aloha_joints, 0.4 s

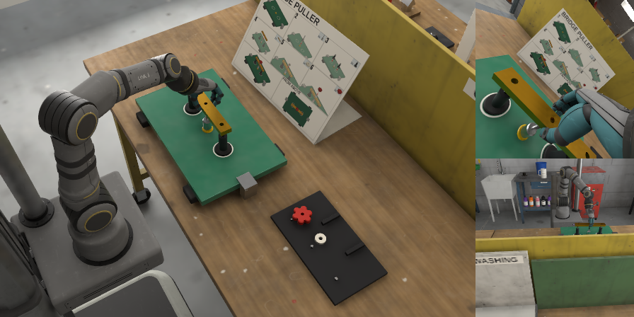R joints -3 0 26 117 -33 35 52, 450 170 143, 0 -2 -100, 100 0 0, 27, tips 13 20 104, 18 59 105, 4 60 104. Torso joints 508. Base. Camera 30 -715 1176, 31 52 -79, 86 -51 0
[-0.061, 0.000, 0.452, 2.038, -0.570, 0.608, 0.899, 0.34, 0.013, 0.020, 0.104, 0.018, 0.059, 0.105, 0.004, 0.060, 0.104, 0.508, 0.000, 0.000, 0.000]

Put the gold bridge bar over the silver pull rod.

[-0.050, 0.013, 0.439, 2.074, -0.549, 0.535, 0.884, 0.15, 0.014, 0.036, 0.100, 0.018, 0.050, 0.103, 0.004, 0.054, 0.102, 0.508, 0.000, 0.000, 0.000]
